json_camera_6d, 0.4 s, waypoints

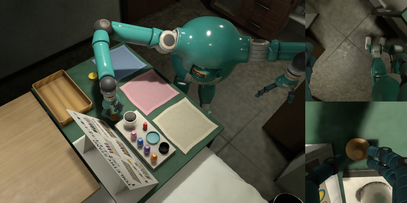R -205 63 1187, -5 58 81, 74 -52 42, 32, tips 0 -25 145, 12 24 146, -12 25 146. L 571 -22 1078, -5 58 81, -99 -13 3, 126, tips 0 75 145, 12 -74 147, -12 -74 147. Base. Camera 1057, 5 -58 -81
{"right": {"position": [-0.205, 0.063, 1.187], "rotation": [-0.669, -0.622, 0.406, 0.741, -0.522, 0.421], "gripper": 0.032, "thumb": [0.000, -0.025, 0.145], "index": [0.012, 0.024, 0.146], "middle": [-0.012, 0.025, 0.146]}, "left": {"position": [0.571, -0.022, 1.078], "rotation": [-0.125, 0.803, -0.582, -0.991, -0.131, 0.032], "gripper": 0.126, "thumb": [0.000, 0.075, 0.145], "index": [0.012, -0.074, 0.147], "middle": [-0.012, -0.074, 0.147]}, "base": [0.000, 0.000, 0.000]}

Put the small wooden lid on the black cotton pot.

{"right": {"position": [-0.205, 0.073, 1.200], "rotation": [-0.670, -0.622, 0.405, 0.741, -0.520, 0.426], "gripper": 0.031, "thumb": [0.000, -0.025, 0.145], "index": [0.012, 0.023, 0.146], "middle": [-0.012, 0.025, 0.147]}, "left": {"position": [0.572, -0.022, 1.078], "rotation": [-0.125, 0.803, -0.582, -0.991, -0.131, 0.032], "gripper": 0.126, "thumb": [0.000, 0.075, 0.145], "index": [0.012, -0.074, 0.147], "middle": [-0.012, -0.074, 0.147]}, "base": [0.000, 0.000, 0.000]}
